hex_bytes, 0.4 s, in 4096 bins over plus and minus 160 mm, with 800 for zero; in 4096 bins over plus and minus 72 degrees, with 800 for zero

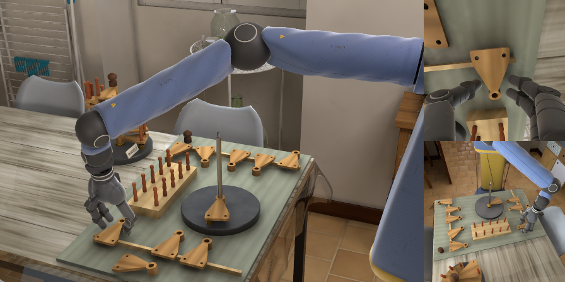R -299 940 1315, 5 98 19, -85 -6 52, 52, tips 0 -38 177, 15 37 179, -15 36 178. Base. Camera 1735, -1 46 89, 100 3 0

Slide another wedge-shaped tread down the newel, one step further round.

7FD7FA825800800800ADF80083A8008007C68008007CA801800800800
